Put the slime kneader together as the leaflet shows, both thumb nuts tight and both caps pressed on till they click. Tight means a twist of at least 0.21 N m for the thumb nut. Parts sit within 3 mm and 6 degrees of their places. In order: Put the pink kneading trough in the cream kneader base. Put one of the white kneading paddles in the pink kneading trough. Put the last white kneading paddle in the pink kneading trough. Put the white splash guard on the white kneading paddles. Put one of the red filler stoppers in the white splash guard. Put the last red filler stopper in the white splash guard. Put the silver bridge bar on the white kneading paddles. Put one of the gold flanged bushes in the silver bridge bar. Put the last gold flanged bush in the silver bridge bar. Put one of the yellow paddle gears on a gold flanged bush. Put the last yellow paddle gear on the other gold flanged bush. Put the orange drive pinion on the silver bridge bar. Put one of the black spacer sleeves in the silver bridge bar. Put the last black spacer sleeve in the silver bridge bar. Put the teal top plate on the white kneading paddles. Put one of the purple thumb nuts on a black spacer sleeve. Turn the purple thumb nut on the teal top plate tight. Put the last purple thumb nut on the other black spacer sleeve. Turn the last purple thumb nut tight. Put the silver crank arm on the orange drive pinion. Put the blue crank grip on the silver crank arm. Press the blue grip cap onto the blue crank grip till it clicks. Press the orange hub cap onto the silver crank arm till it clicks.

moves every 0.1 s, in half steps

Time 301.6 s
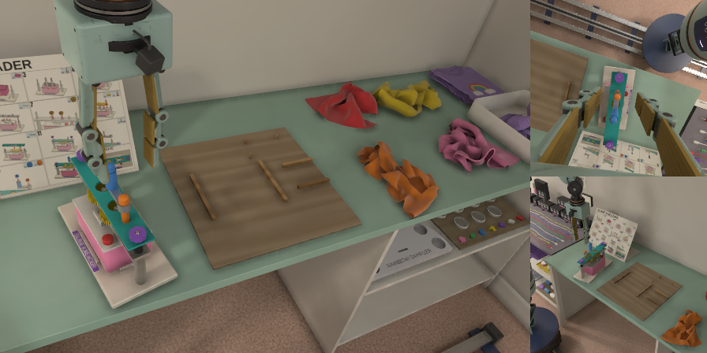C541 R461617383500600500420500440070e439438316

done
